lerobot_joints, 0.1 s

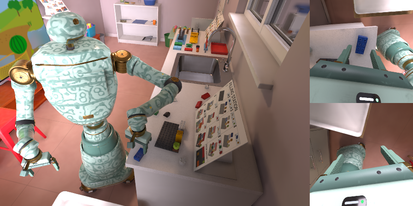R joints 10 21 -15 117 142 149 143, 362 -241 335, 0 0 -100, 0 -100 0, 110. L joints 80 50 -77 107 117 -114 49, 462 241 491, 0 0 -100, -70 -72 0, 57. Torso joints 346. Base. Camera 965 169 1196, -74 21 -64, 27 96 1
{"right_j1.pos": 10.0, "right_j2.pos": 20.8, "right_j3.pos": -15.3, "right_j4.pos": 117.2, "right_j5.pos": 141.7, "right_j6.pos": 149.4, "right_j7.pos": 143.2, "right_grip.pos": 100, "left_j1.pos": 79.8, "left_j2.pos": 50.1, "left_j3.pos": -77.0, "left_j4.pos": 107.2, "left_j5.pos": 117.1, "left_j6.pos": -113.7, "left_j7.pos": 48.8, "left_grip.pos": 52, "t1.pos": 346.2, "forward.pos": 0.0, "left.pos": 0.0, "turn_left.pos": 0.0}

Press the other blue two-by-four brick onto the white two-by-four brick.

{"right_j1.pos": 10.0, "right_j2.pos": 20.8, "right_j3.pos": -15.3, "right_j4.pos": 117.2, "right_j5.pos": 141.7, "right_j6.pos": 149.4, "right_j7.pos": 143.2, "right_grip.pos": 100, "left_j1.pos": 76.3, "left_j2.pos": 49.7, "left_j3.pos": -77.0, "left_j4.pos": 106.2, "left_j5.pos": 112.8, "left_j6.pos": -110.8, "left_j7.pos": 47.1, "left_grip.pos": 45, "t1.pos": 346.1, "forward.pos": 0.1, "left.pos": -0.1, "turn_left.pos": 0.0}
